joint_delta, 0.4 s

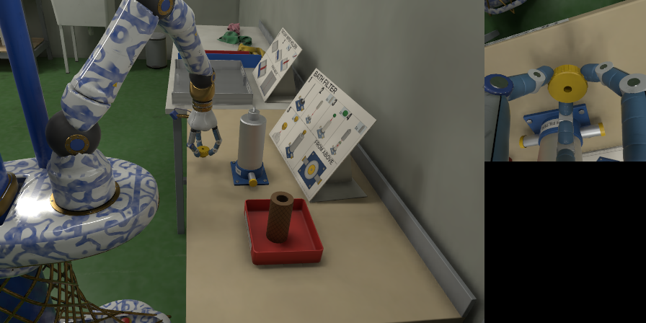R joints -18 30 27 118 -23 37 19, 369 262 61, 1 0 -100, 75 66 1, 34, tips 0 -23 146, 24 14 146, -22 14 146. Torso joints 564. Base. Camera 271 -787 691, 18 82 -54, 98 -18 6

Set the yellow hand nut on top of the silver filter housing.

R630437633441531640118484t500531482i464480475m536477473
